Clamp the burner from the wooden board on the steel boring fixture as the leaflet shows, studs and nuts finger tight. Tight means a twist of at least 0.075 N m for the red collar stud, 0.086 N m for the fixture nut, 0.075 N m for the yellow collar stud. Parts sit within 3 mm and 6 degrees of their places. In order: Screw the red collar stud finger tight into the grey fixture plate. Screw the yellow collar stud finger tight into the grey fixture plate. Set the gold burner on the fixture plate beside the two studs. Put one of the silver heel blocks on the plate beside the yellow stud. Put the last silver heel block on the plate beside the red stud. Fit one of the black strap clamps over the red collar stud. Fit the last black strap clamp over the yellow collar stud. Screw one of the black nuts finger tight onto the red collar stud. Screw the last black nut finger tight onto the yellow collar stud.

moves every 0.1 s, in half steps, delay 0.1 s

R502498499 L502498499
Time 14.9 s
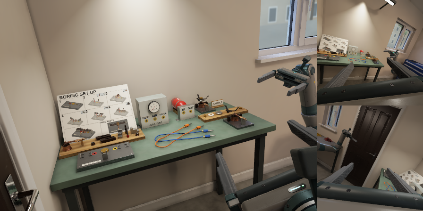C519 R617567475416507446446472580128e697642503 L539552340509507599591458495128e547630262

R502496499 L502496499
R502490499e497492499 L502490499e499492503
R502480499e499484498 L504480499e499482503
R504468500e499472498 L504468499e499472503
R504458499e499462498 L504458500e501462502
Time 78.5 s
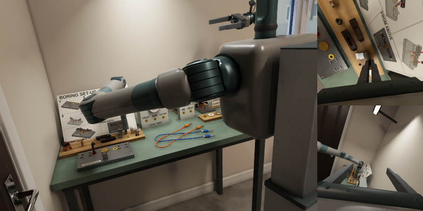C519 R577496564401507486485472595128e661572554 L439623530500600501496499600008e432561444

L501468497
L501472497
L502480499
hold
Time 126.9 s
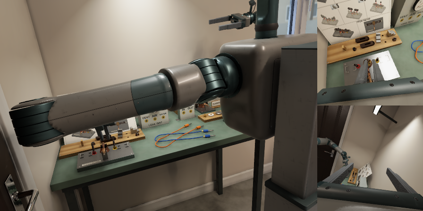C519 R576496563401507487485472595128e661572554 L425613487496587550600501506025e425542369

L578500618459598505500e461556711
L579502620459602511500
L577502621461602517500
L572510618464602524500
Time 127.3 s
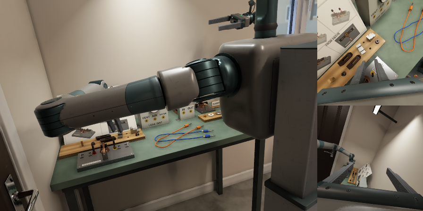C519 R576496564401507487485472595128e661572554 L438614506514596525587500451033e421550404

L567518618468600529500
L558526609475592531500
L548526595481580529500
L531520567489556521500
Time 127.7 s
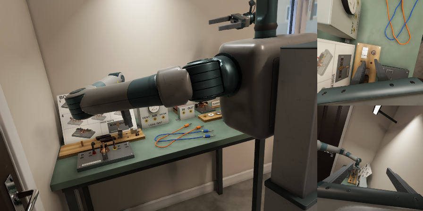C519 R577496564401507487485472595128e661572554 L448618525506600503549500413033e428552439

L519510540495536515500
L507502519498516507500
hold
hold
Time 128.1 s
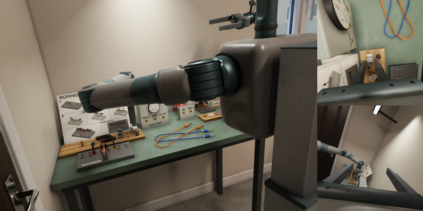C519 R577496564401507486485472595128e661572554 L451619531500600500534500406033e432552447

hold
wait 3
L499500496
hold
hold
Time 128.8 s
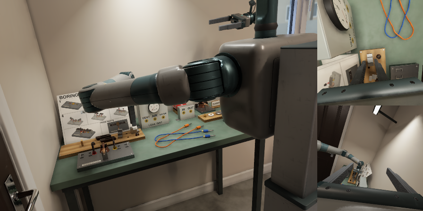C519 R577496564401507486485472595128e661572554 L451619531500600500535500406033e432552447

hold
L501512497
L500526496500502500500
L499540496
L499542498
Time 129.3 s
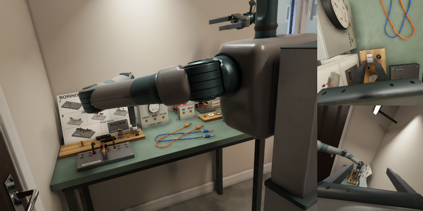C519 R577496564401507486485472595128e661572554 L451622530500600500534500406033e432554447

L499538498
L501534497
L501524497
L501514497
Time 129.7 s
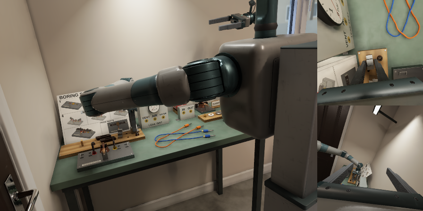C519 R577496564401507486485472595128e661572554 L451629530500600500534500406033e432557447

L499506498
hold
hold
L501498497500500500467
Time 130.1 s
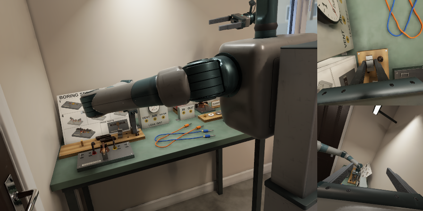C519 R577496564401507486485472595128e661572554 L450630530500600500534500406033e433557447

hold
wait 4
L501496497
L501492497
L501486497
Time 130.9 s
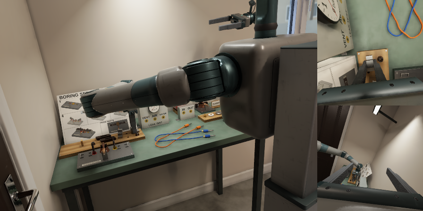C519 R577496564401507486485472595128e661572554 L451630530500600500534500406025e433557447

L500478500
L499470498
L501464497
L501464497
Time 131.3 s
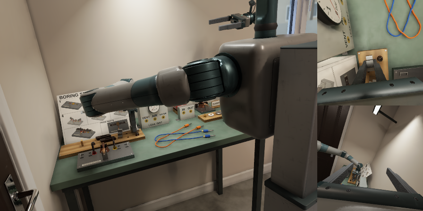C519 R577496564401507486485472595128e661572554 L450627530500600500534500406025e432555447

L502468499
hold
L499488498
hold
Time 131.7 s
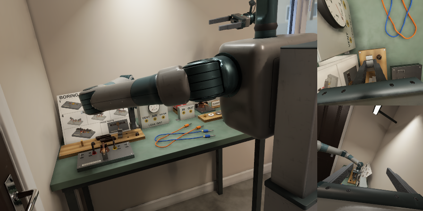C519 R577496564401507486485472595128e661572554 L451623530500600500534500406025e432554447

hold
L501496497
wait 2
L500496496500494500500
L498496490500484500500
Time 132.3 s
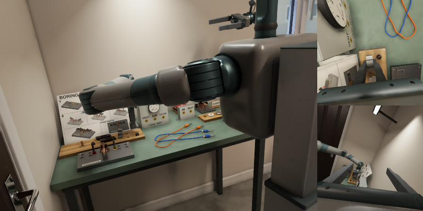C519 R577496564401507486485472595128e661572554 L451623530500600500534500406025e432554447

L497496480500458500500e493496488
L494498466501432497500
L492498456500404496500
L491498446500386494500
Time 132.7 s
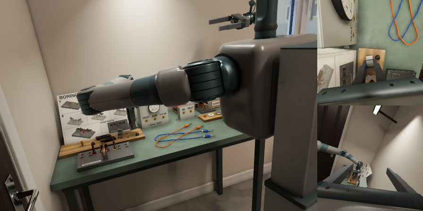C519 R577496564401507486485472595128e661572554 L450623526501600500563499422025e430554443

L489496442500376494500
L489496442500372494500
L489496442500370496500
L490496444502370495500
